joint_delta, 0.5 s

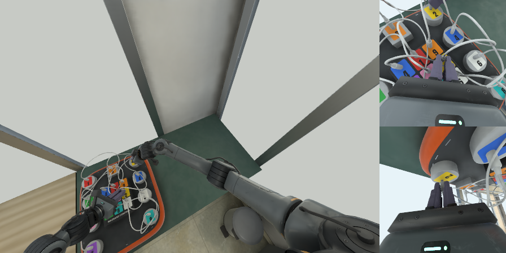R joints 42 -3 -44 54 -37 -37 31, 628 130 943, 40 51 -76, -79 62 0, 10. L joints 76 66 -122 109 -5 -7 -111, 473 234 947, 47 -52 -71, -75 -67 -1, 10. Torso joints 549. Base. Camera 224 -33 1672, 51 -27 -82, -46 -89 0

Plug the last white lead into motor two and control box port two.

R497500499492500503498490 L494496498496502497500490 T499 B500500500
